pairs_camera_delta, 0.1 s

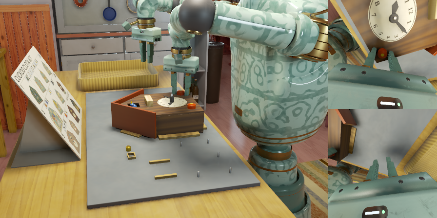R -65 -190 1312, 0 93 37, -76 -24 60, 23. L 58 -62 1189, 0 93 37, -93 -13 35, 34. Base. Camera 475, -1 -93 -36

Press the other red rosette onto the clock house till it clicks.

R: position x=+0 y=+0 z=+0 | L: position x=+0 y=-1 z=+0 rotation rx=+0.0 ry=-0.1 rz=+0.1 | base forward=+0 left=+0 turn_left=+0.0
